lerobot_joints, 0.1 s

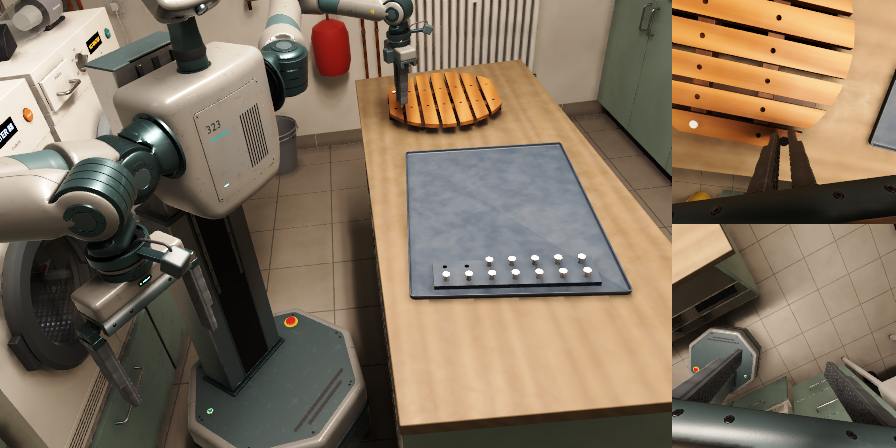R joints -5 113 17 123 -64 87 -143, 402 -451 243, 0 0 -100, 0 -100 0, 128. L joints 80 131 -85 126 -86 83 47, 149 645 88, 0 -1 -100, 79 -62 1, 14. Torso joints 668. Base. Camera 901 -672 791, -51 62 -60, 82 56 -12
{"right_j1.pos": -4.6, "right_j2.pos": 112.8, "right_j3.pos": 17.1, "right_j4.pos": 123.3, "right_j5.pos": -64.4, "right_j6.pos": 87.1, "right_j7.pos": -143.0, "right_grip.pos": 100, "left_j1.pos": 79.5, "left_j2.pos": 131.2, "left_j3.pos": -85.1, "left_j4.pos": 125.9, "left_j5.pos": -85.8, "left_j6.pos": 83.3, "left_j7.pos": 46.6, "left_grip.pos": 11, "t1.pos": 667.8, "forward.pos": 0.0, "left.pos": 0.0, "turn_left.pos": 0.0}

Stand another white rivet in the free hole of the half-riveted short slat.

{"right_j1.pos": -4.6, "right_j2.pos": 112.9, "right_j3.pos": 17.1, "right_j4.pos": 123.3, "right_j5.pos": -64.4, "right_j6.pos": 87.1, "right_j7.pos": -143.0, "right_grip.pos": 100, "left_j1.pos": 79.8, "left_j2.pos": 134.9, "left_j3.pos": -88.2, "left_j4.pos": 122.5, "left_j5.pos": -86.8, "left_j6.pos": 81.6, "left_j7.pos": 39.3, "left_grip.pos": 0, "t1.pos": 667.8, "forward.pos": 0.0, "left.pos": 0.1, "turn_left.pos": 0.0}
